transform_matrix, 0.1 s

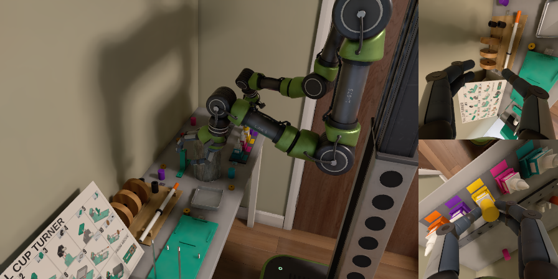R 428 -395 903, 8 18 -98, 46 86 19, 20, tips 0 -18 145, 12 19 146, -12 18 146. L 507 201 1088, 71 0 -71, -71 0 -71, 47, tips 0 33 145, 12 -31 147, -12 -31 147. Base. Camera 157 1104 1751, 25 -81 -53, -95 -30 2
right matrix: -0.883 0.463 0.075 0.428 0.469 0.865 0.179 -0.395 0.018 0.193 -0.981 0.903; gripper: 0.020; thumb: 0.000 -0.018 0.145; index: 0.012 0.019 0.146; middle: -0.012 0.018 0.146
left matrix: 0.000 -0.706 0.708 0.507 -1.000 -0.001 0.000 0.201 0.001 -0.708 -0.706 1.088; gripper: 0.047; thumb: 0.000 0.033 0.145; index: 0.012 -0.031 0.147; middle: -0.012 -0.031 0.147
base: 0.000 0.000 0.000

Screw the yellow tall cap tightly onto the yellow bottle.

right matrix: -0.435 0.886 0.162 0.427 0.900 0.424 0.099 -0.394 0.019 0.189 -0.982 0.903; gripper: 0.005; thumb: 0.000 -0.009 0.141; index: 0.012 0.011 0.144; middle: -0.012 0.010 0.143
left matrix: 0.000 -0.705 0.709 0.506 -1.000 -0.002 -0.001 0.202 0.002 -0.709 -0.705 1.088; index: 0.012 -0.032 0.146; middle: -0.012 -0.032 0.146
